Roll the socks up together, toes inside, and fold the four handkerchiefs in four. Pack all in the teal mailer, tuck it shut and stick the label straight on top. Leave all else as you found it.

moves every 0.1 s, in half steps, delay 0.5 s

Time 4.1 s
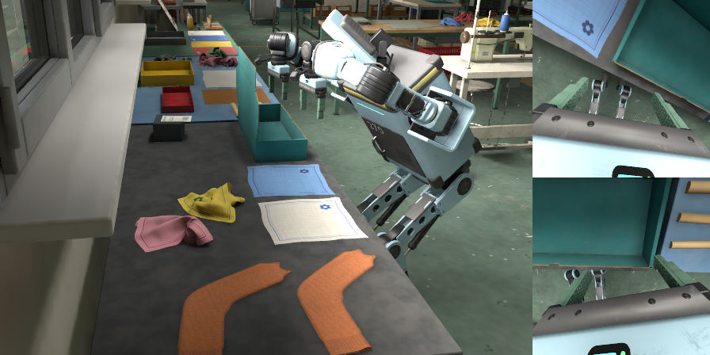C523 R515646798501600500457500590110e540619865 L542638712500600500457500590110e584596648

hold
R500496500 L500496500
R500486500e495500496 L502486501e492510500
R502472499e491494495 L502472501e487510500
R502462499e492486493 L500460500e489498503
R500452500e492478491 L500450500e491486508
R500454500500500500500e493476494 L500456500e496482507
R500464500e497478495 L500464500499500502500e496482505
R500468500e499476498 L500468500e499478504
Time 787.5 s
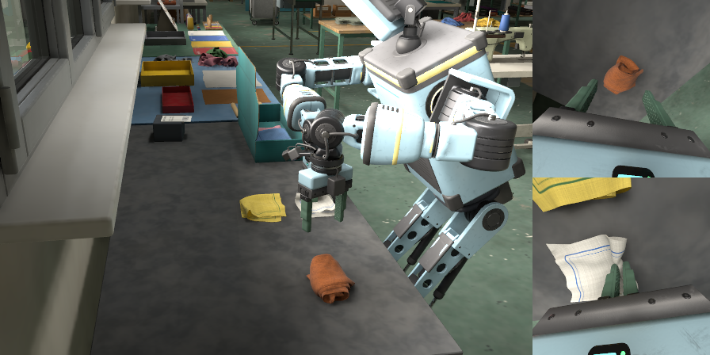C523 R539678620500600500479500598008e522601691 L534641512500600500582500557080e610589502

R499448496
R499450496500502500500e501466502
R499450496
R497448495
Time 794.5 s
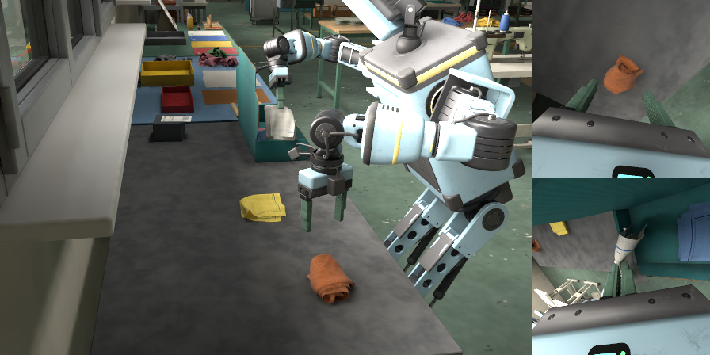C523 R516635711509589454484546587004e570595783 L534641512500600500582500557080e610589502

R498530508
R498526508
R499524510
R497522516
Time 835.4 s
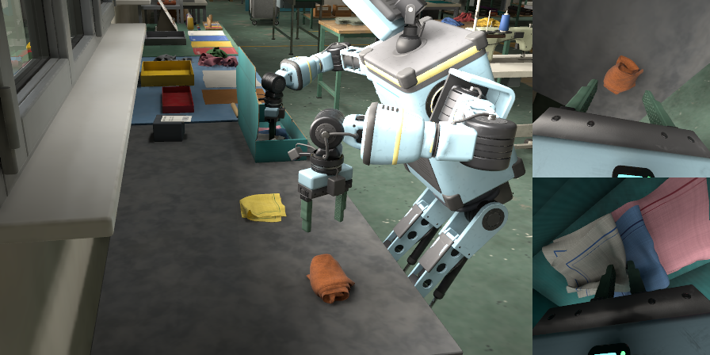C523 R510675748501600500516500599022e574602785 L534641512500600500582500557080e610589502

hold
hold
hold
R500500500500500500497
R500500500500500500497
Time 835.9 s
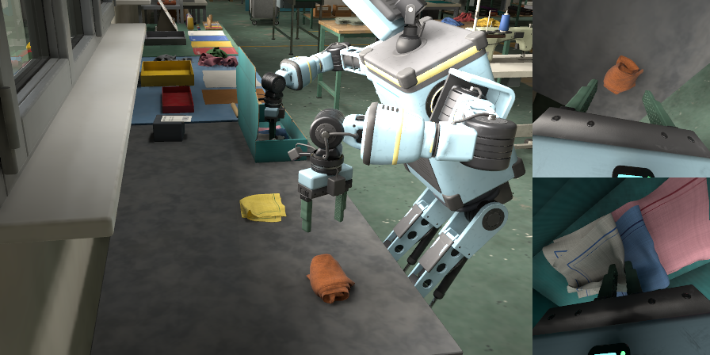C523 R510675748501600500516500599010e574602785 L534641512500600500582500557080e610589502

hold
R501500498500500500495
hold
R500502500
hold
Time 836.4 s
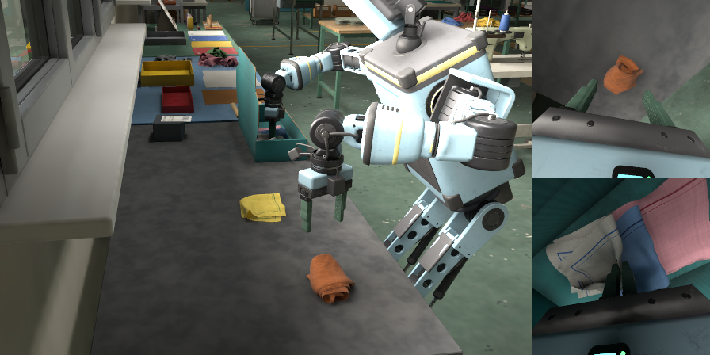C523 R510675748501600500516500599006e574602785 L534641512500600500582500557080e610589502

hold
hold
hold
hold
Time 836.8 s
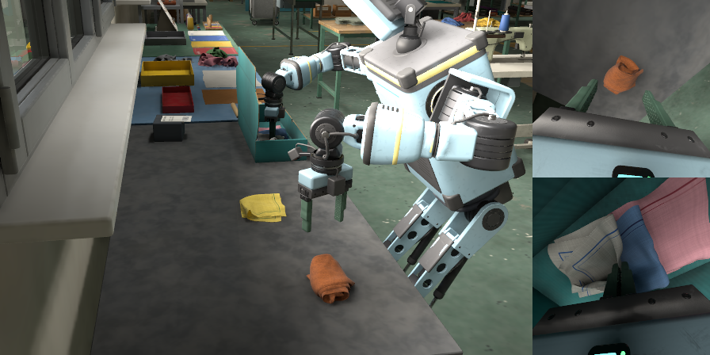C523 R510674748501600500516500599004e574602785 L534641512500600500582500557080e610589502

hold
R499490498
R500478494
R500470494
R500468494
R498470493
R500472494
R499482496
hold
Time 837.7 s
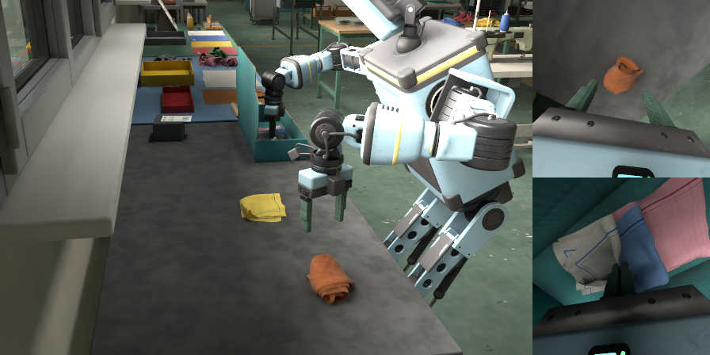C523 R510672747501600500516500599003e574601785 L534641512500600500582500557080e610589502

hold
R503486488500496500500
R507472475500492500500
R509466469500490500500
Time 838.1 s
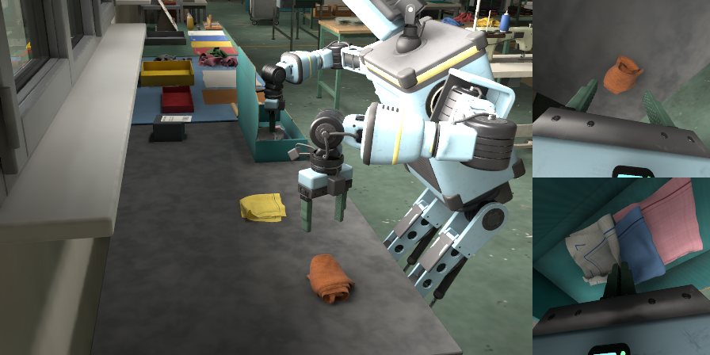C523 R510665746501600500516500599003e574600785 L534641512500600500582500557080e610589502

R508466471499488502500
R510468472499488502500
R510468472498490499500
R509466469498490499500
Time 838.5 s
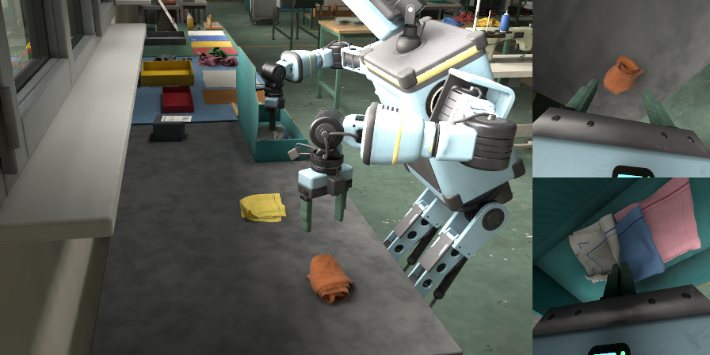C523 R510664745501600500515500599003e574600785 L534641512500600500582500557080e610589502

R508466471500488500500
R510470467500486500500
R513472464500486500500
R513474462500486500500
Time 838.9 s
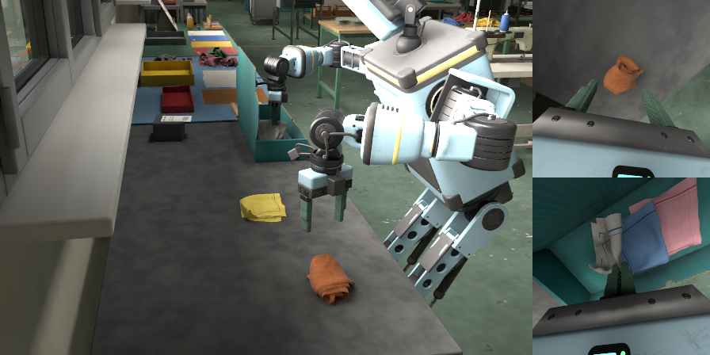C523 R512655738500600500505500600003e572599784 L534641512500600500582500557080e610589502

R513474462500484500500
R513474464501484498500
R512474466501486498500
R506484479500492500500
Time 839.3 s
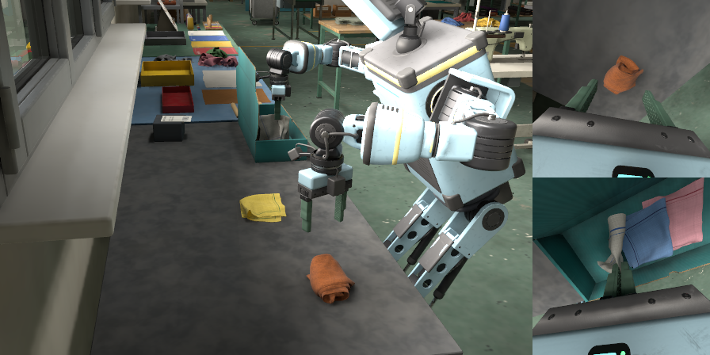C523 R514649732499600500498500600003e570599784 L534641512500600500582500557080e610589502

R502496492
hold
hold
hold
